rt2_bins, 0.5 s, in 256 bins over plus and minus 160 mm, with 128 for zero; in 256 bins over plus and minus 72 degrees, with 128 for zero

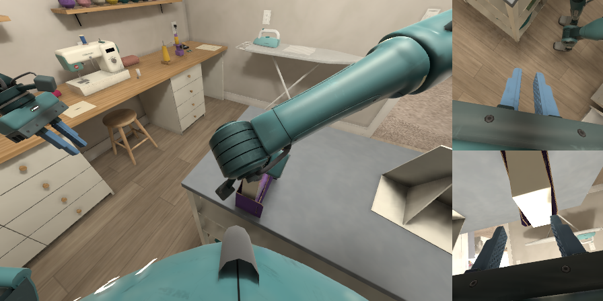R 401 -75 237, 63 -35 -70, 49 87 1, 62. L 402 391 246, 1 -37 -93, -100 2 -2, 18. Base. Head 3 45. Camera 111 5 539, 71 4 -70, 5 -100 0

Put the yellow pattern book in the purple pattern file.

0 145 55 163 128 128 101 112 128 128 128 128 128 128 213 128 128 128 128 128
